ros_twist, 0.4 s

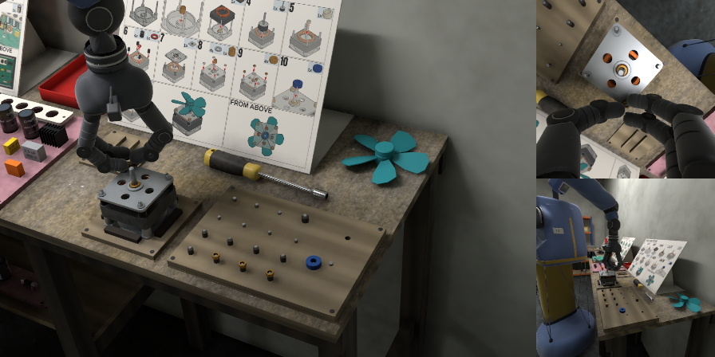R 600 63 62, -1 -1 -100, -100 -4 1, 0, tips 0 -13 159, 15 11 160, -15 8 159. Camera 787 -917 766, 2 79 -62, 99 -9 -7

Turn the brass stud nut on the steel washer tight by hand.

twist: {linear: {x: 0.011, y: -0.006, z: 0.000}, angular: {x: 0.00, y: -0.02, z: -1.81}}
gripper: {position: 0.000}
thumb: {thumb_x: 0.000, thumb_y: 0.000, thumb_z: 0.000}
index: {index_x: 0.000, index_y: -0.004, index_z: -0.001}
middle: {middle_x: 0.000, middle_y: -0.003, middle_z: 0.000}
